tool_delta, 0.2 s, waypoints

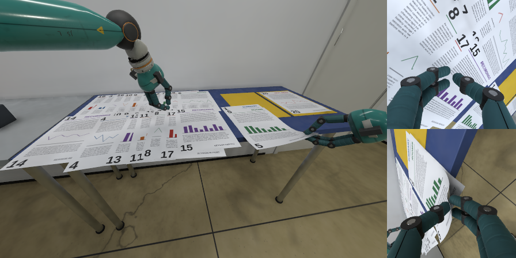R 386 256 335, -50 67 55, 45 74 -49, 0, tips 0 -10 146, 12 5 147, -12 6 147. L -102 198 448, 24 91 35, 48 -42 77, 3, tips 0 10 145, 12 -10 147, -12 -10 146. Base. Head 0 35. Camera 1043, 0 57 82, 100 0 0

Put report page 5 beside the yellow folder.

R500500500500500500513t500493499i500510499m500508500 L500500500500500500501t500500500i500500500m500499500 B500500500
